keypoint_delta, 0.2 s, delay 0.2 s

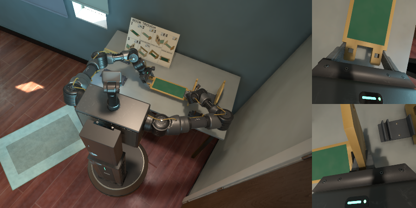R 428 1488 875, 23 80 56, 94 -2 -34, 12. L 117 1519 990, 51 84 -19, -34 0 -94, 97. Base. Camera 1569, 9 88 46, 99 -10 0

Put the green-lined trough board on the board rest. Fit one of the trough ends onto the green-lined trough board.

R488499503507499499485501507 L503499497507499510500499491 B500500500
